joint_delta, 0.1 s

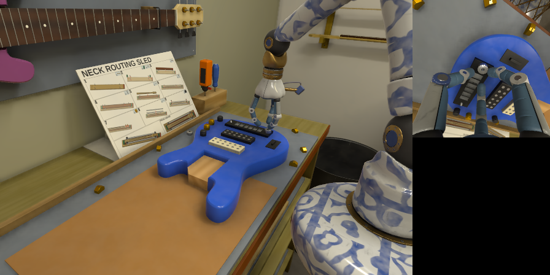R joints 55 28 27 106 -16 50 -108, 428 -243 99, 0 1 -100, 4 100 1, 29, tips 0 -23 146, 20 10 146, -20 11 147. Torso joints 592. Base. Camera 139 558 459, 49 -75 -45, -83 -56 3

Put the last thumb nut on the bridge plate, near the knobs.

R449507465468521516651501t500500500i500501500m500500500 B500500500
